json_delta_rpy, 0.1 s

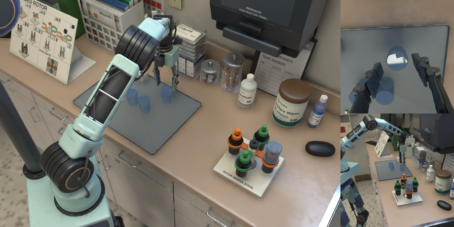R 439 412 102, 0 0 -100, 70 -71 0, 63. Base. Camera 145 -570 1077, 20 63 -75, 94 -33 -3

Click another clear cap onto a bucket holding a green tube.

{"arm": {"position": {"x": 0.2, "y": 0.0, "z": -9.0}}}
